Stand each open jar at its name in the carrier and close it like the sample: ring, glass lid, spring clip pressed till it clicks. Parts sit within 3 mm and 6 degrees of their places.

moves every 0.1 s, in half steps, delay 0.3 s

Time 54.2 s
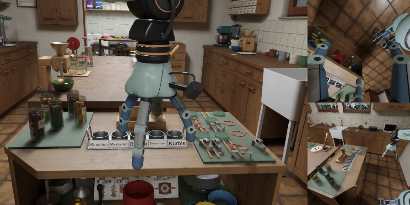C518 R499559359499600499404499472142t500418647i571541647m429541647e428480312

hold
R500496500
R500484500e501484498
R500468500e503468497
R500456500e501458496
R500448500e501458496
R499452502e501460496
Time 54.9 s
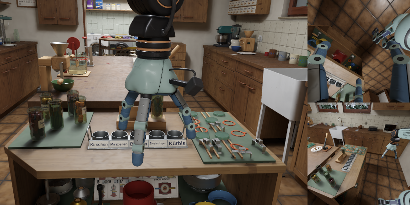C518 R499556359499600500404499472142t500418647i571541647m429541647e428479312

R499458502e501460498
R500460500e501458498
R500458500e501458498
R500460500e503458499
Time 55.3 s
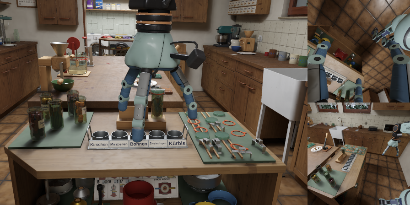C518 R499546359499600500404499472142t500418647i571541647m429541647e428470311

R500460500e503456499
R500462500e503454499
R500472500e504454501
R500488500e504474501
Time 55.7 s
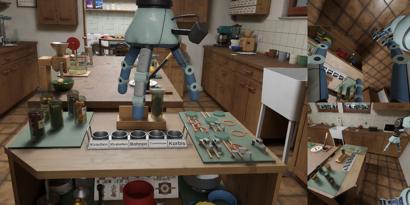C518 R499537359499600500404499472142t500418647i571541647m429541647e428461311

hold
hold
hold
hold
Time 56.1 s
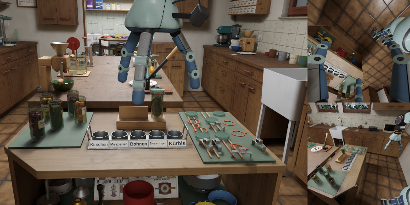C518 R499532359499600499404499472142t500418647i571541647m429541647e429452311

Rt500503500i497498500m503498500
Rt500512500i490494500m510494500
Ri490494500m510494500
Rt500510499i491495499m509495499
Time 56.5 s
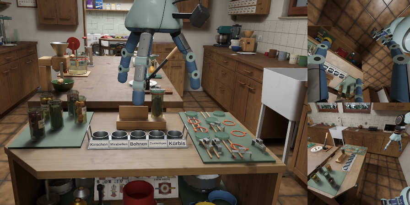C518 R499532359499600499404499472142t500418647i571541647m429541647e429453311

Rt500506500i491495500m509495500
Rt500505500i490495500m510495500
Rt500505500i490494500m510494500
Rt500507500i490494500m510494500
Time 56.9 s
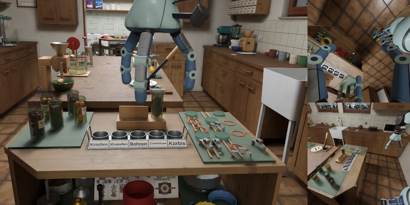C518 R499532359499600499404499472118t500432647i558533647m442533647e429453311

Rt500508500i490494500m510494500
Rt500508500i490494500m510494500
Rt500508500i496498500m504498500
Rt500509500i496498500m504498500
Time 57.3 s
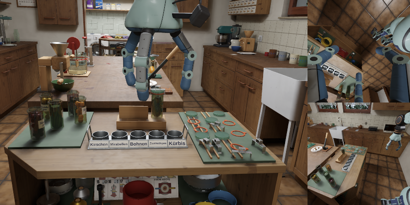C518 R499532359499600499404499472095t500440647i546526647m454526647e429453311

Rt500509500
Rt500501500i496498500m504498500
Rt500512498i482490496m518490496
Rt500503499i497498499m503498499
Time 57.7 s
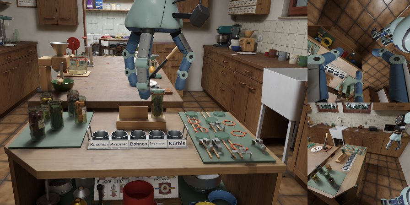C518 R499532359499600499404499472077t500451647i539523647m461523647e429453311

Rt500502500i504502500m496502500
hold
Ri505503501m495503501
hold
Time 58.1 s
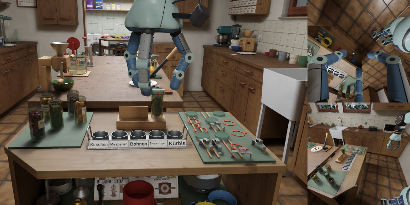C518 R499532359499600499404499472058t500458646i530517645m470518645e429453311

hold
B500500501
B501498505
B502496513
B503494521
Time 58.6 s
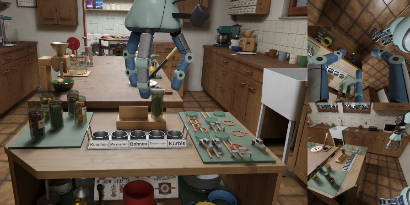C518 R499532359499600499404499472069t500457646i537521647m463521647e429453311

B504492529
B506490535
B507487542
B508485549
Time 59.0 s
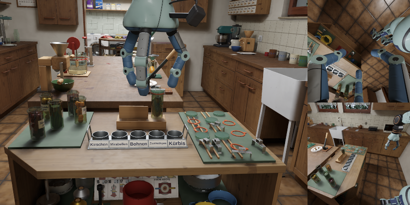C518 R498532364499600499405499468069t500457646i537521647m463521647e430453312

B509484555
B510483560
B511482565
B511480570
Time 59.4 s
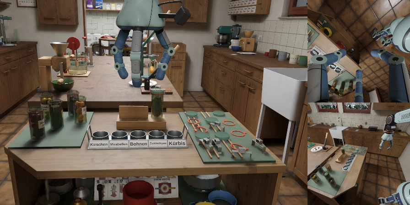C518 R493532377499600499410499457069t500457646i537521647m463521647e431453318

B512479575
B513478577
B514477580
B514476583
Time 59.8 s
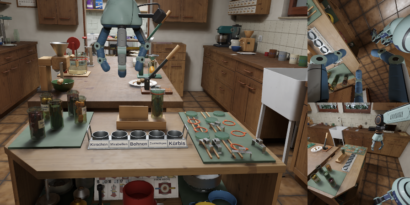C518 R480532400500600499421499438069t500457646i537521647m463521647e433453328

B514476584
B514476584
B514476584
B515476584
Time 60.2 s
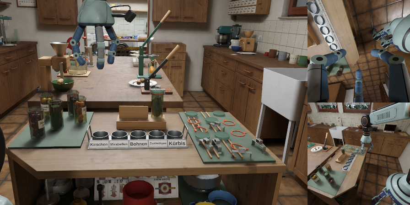C518 R460532421500600499439499421069t500457646i537521647m463521647e432453339

B514477582
B513478579
B513478578
B512479573
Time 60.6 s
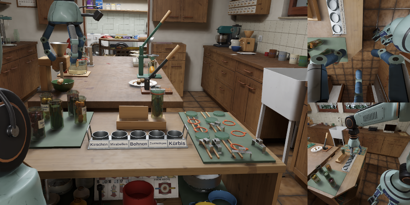C518 R435532437500600499460499408069t500457646i537521647m463521647e428453351

B511481569
B511482564
B510483558
B508485553
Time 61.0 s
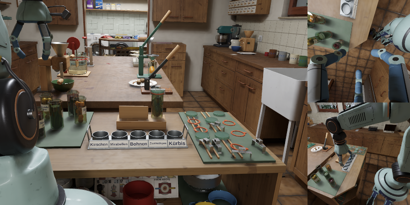C518 R409532446500600499482499402069t500457646i537521647m463521647e421453360

B507486547
B506488540
B505491532
B504493525
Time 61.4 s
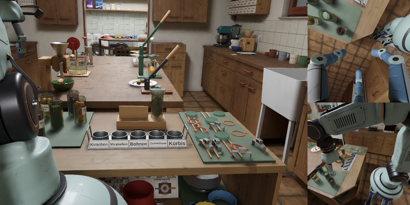C518 R389532448501600499499499400069t500457646i537521647m463521647e415453366

B503495518
B502497511
hold
hold
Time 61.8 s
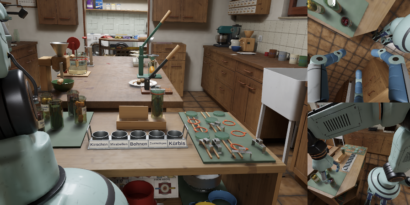C518 R378532448501600499508499400069t500457646i537521647m463521647e411453369

hold
hold
hold
hold
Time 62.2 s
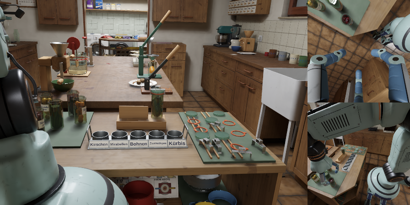C518 R376532448501600499509499400069t500457646i537521647m463521647e410453370

hold
R508496509500508500500
R515496524500520500500
R531514551500542500500
R547536573500560500500
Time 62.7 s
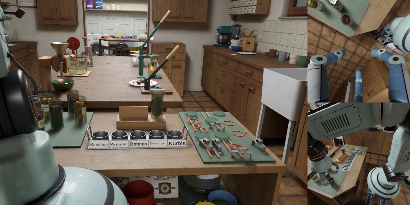C518 R376532448500600499509499400069t500457646i537521647m463521647e410453370

R555550586500572500500
R556556591502576501500
R557560589503576499500
R557560587503574499500
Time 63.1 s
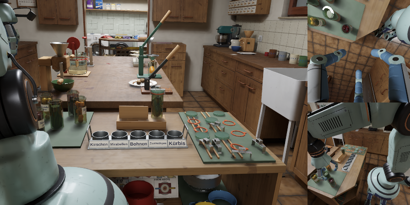C518 R383535457500600499481499402069t500457646i537521647m463521647e410454377

R557564589502576501500
R555562588502574501500
R557564589503576499500
R557562589503574499500
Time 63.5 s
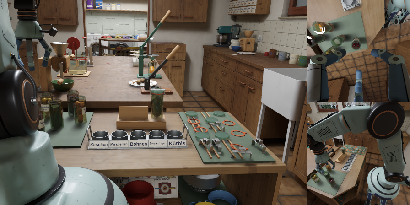C518 R395548476500600499431499428069t500457646i537521647m463521647e410461395

R555562586502574501500
R557562587502574501500
R554560584502570501500
R548554577502564501500
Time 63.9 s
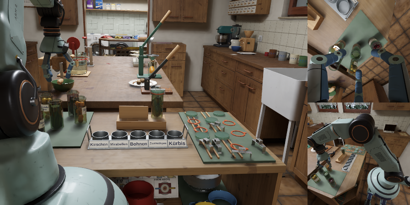C518 R407561495500600499403500475069t500457646i537521647m463521647e413472413

R537542559503550499500
R523528537503532499500
R509512516502516501500
R503504505
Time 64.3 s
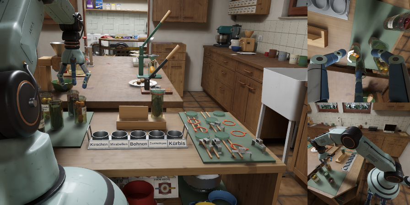C518 R419574513500600499404500527069t500457646i537521647m463521647e420488430

hold
hold
hold
hold
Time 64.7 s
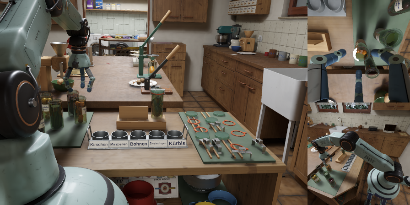C518 R422578518500600500409500541069t500457646i537521647m463521647e422493434

hold
R493510502
R488524504
R487544506
R492554506
R495548503
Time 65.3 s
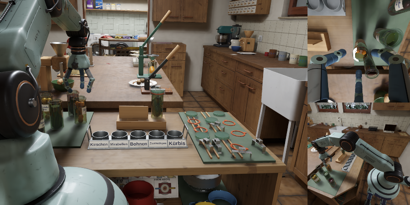C518 R421579518500600500409500541069t500457646i537521647m463521647e421494434

R498532499503500499500
R500516500
R500504500
hold
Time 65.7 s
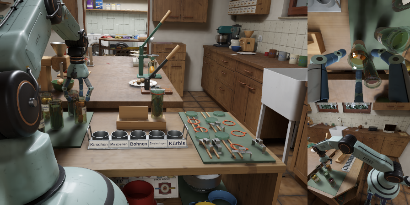C518 R419589519500600500409500541069t500457646i537521647m463521647e420498437

Rt500505500i496497500m504497500
hold
Rt500505500i496497500m504497500
Rt500505500i495498500m505498500
Rt500505500i495498500m505498500
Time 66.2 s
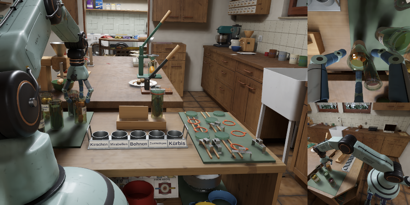C518 R419590519500600501409500541067t500458646i536521647m464521647e420498437

Rt500505500i495498500m500500499
Rt500502500i496498499m504498499
Rt500508498i489493496m513492496
Rt500514495i481489492m521488492
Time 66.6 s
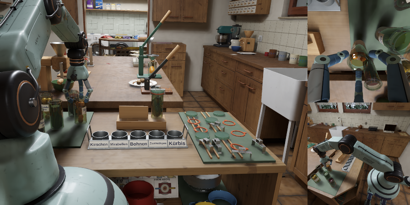C518 R419590519500600501409500541056t500465647i531518647m468519647e420498437

Rt500517494i479488491m523487491
Ri480489492m521488492
Ri482490493m518489493
Rm518488493
hold
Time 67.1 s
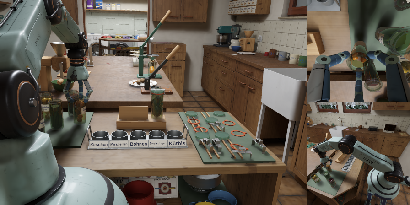C518 R419591519500600500409500541049t500467646i528516646m471517646e420498437

hold
hold
hold
R500496500
R500494500
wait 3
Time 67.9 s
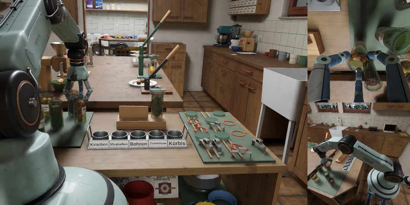C518 R419590519500600501409500541049t500467646i528516645m471517646e420498437

R508486494
R522474486
R553468469
R582470452i483489493m517487493
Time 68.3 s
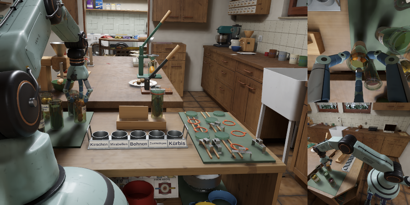C518 R419590519500600500409500541049t500467646i528516646m471517646e420498437

R598474442
R603480440
R607484441498500499500
R610486444
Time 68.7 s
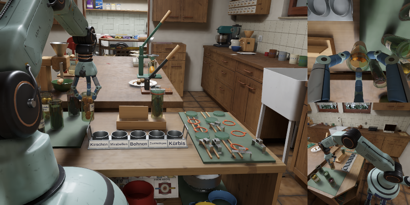C518 R433584512500600501409500541049t500467646i528516645m471517646e424489432

R612488451
R617490455
R618490462
R619494466
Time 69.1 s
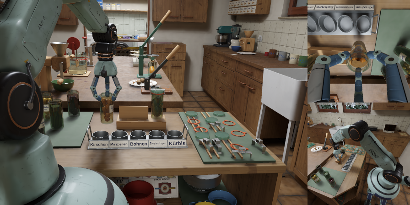C518 R456581499500600501409499541049t500467646i527515645m471516646e434480424

R619494473
R620496477
R620496482
R623498485
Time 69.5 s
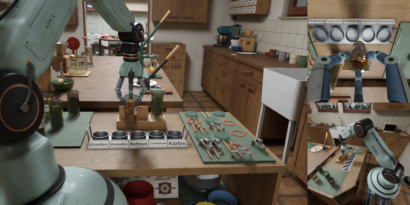C518 R481580491499600500409499541048t500467646i527515645m471516646e447478421

R618498487
R609498488
R581498492
R553498495
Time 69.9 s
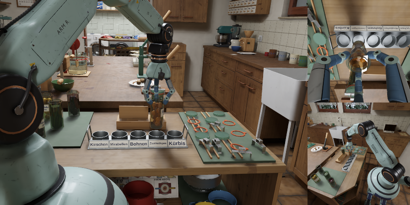C518 R507579487499600500409499541048t500467646i527515645m471516646e461482420

R522498499
R506498500
hold
hold
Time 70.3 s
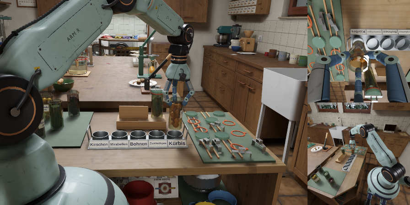C518 R523579486499600500409499541048t500467646i527515645m471516646e472489421

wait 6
R500500500
hold
hold
R498496499
R498498499
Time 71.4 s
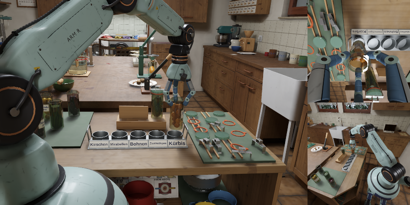C518 R523580486500600500409500541048t500467646i527515645m471516646e472490421

R497510501
R497524503498500499500
R497536503
R499540504
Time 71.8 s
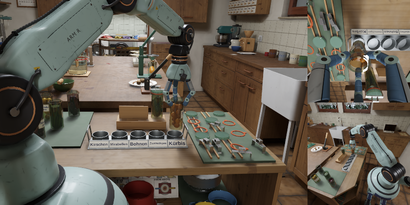C518 R523580486500600500409500541048t500467646i527515645m471516646e472490421

R500540500
R500536500
R498528499
R498520499
